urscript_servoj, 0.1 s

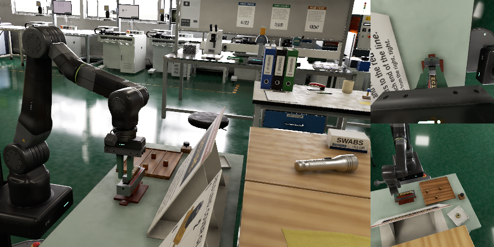R joints 12 23 80 0 77 79, 501 -156 95, 0 0 -100, -100 1 0, 16. Torso joints 255. Camera 833 -1041 577, -17 93 -32, 98 19 6
servoj([0.2015, 0.4030, 1.3971, 0.0044, 1.3404, 1.3776])
rq_move(217)
set_torso([0.255])

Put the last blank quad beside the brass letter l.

servoj([0.2015, 0.4069, 1.4115, 0.0044, 1.3191, 1.3771])
rq_move(227)
